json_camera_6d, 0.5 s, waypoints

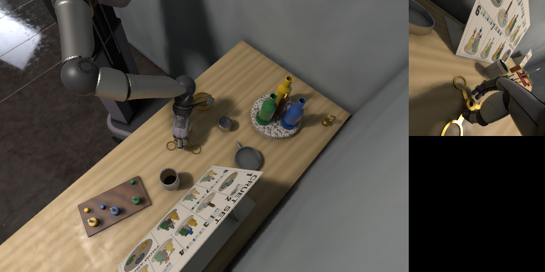R -67 10 931, 0 42 91, -19 89 -41, 32, tips 13 17 105, 19 62 105, 6 62 105, -8 34 55. Base. Camera 873, 0 -42 -91
{"arm": {"position": [-0.067, 0.010, 0.931], "rotation": [0.982, 0.173, -0.079, -0.190, 0.891, -0.412], "gripper": 0.032, "thumb": [0.013, 0.017, 0.105], "index": [0.019, 0.062, 0.105], "middle": [0.006, 0.062, 0.105], "ring": [-0.008, 0.034, 0.055]}, "base": [0.000, 0.000, 0.000]}

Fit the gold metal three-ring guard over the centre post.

{"arm": {"position": [-0.067, 0.013, 0.938], "rotation": [0.982, 0.172, -0.080, -0.190, 0.891, -0.412], "gripper": 0.022, "thumb": [0.013, 0.024, 0.104], "index": [0.020, 0.057, 0.105], "middle": [0.005, 0.056, 0.105], "ring": [-0.008, 0.034, 0.055]}, "base": [0.000, 0.000, 0.001]}
